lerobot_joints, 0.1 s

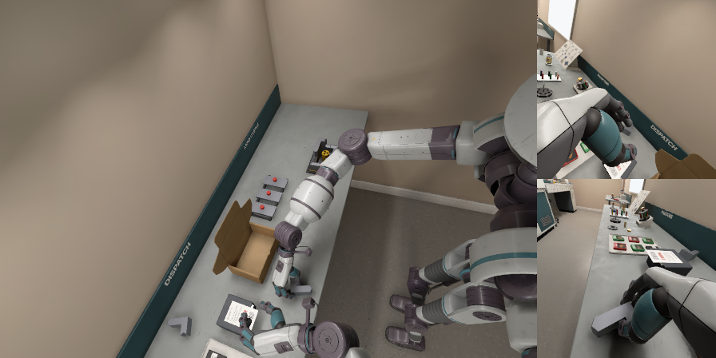R joints 78 11 -97 79 91 -43 4, 583 248 36, -34 6 -94, 43 90 -10, 27, tips 22 36 152, 34 83 154, 8 84 154. L joints 48 94 -50 132 22 -50 149, 606 436 366, 71 -44 -55, -53 -85 0, 36, tips 22 -30 153, 34 -86 154, 9 -86 154. Torso joints 564. Base. Camera 370 550 1204, 35 -54 -77, -92 -35 -17
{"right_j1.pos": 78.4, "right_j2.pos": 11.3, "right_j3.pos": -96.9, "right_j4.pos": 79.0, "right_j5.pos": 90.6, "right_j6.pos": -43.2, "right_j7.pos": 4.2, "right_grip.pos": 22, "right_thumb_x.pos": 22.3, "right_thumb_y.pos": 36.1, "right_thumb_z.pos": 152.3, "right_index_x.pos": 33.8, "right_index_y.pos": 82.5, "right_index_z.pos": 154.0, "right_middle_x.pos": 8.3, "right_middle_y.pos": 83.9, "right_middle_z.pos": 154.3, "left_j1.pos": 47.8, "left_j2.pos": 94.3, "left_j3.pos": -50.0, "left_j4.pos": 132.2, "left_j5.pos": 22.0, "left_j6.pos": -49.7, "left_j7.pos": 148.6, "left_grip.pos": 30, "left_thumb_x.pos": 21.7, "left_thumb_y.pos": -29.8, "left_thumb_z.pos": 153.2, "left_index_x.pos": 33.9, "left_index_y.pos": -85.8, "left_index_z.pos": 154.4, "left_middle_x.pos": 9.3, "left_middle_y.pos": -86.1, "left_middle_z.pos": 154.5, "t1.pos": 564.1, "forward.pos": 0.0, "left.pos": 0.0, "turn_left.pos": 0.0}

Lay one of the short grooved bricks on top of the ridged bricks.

{"right_j1.pos": 78.5, "right_j2.pos": 11.3, "right_j3.pos": -96.8, "right_j4.pos": 78.8, "right_j5.pos": 91.0, "right_j6.pos": -43.7, "right_j7.pos": 4.0, "right_grip.pos": 9, "right_thumb_x.pos": 24.4, "right_thumb_y.pos": 67.1, "right_thumb_z.pos": 141.3, "right_index_x.pos": 31.8, "right_index_y.pos": 67.5, "right_index_z.pos": 149.9, "right_middle_x.pos": 8.3, "right_middle_y.pos": 65.9, "right_middle_z.pos": 147.3, "left_j1.pos": 47.8, "left_j2.pos": 94.3, "left_j3.pos": -50.0, "left_j4.pos": 132.2, "left_j5.pos": 22.0, "left_j6.pos": -49.7, "left_j7.pos": 148.6, "left_grip.pos": 30, "left_thumb_x.pos": 21.8, "left_thumb_y.pos": -29.9, "left_thumb_z.pos": 153.2, "left_index_x.pos": 33.9, "left_index_y.pos": -86.5, "left_index_z.pos": 154.4, "left_middle_x.pos": 9.3, "left_middle_y.pos": -86.1, "left_middle_z.pos": 154.5, "t1.pos": 564.2, "forward.pos": 0.0, "left.pos": 0.0, "turn_left.pos": 0.0}
